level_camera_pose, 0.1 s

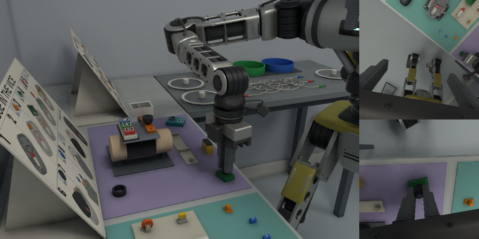R 106 417 670, 0 100 0, 49 0 -87, 15. L 285 63 440, 0 100 0, -67 0 74, 110. Base. Camera 454, 0 41 91, 100 1 0
R526604417500600500549500413015 L571516360500600500433500574110 B500500500

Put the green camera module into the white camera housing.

R525600419500600500549500413000
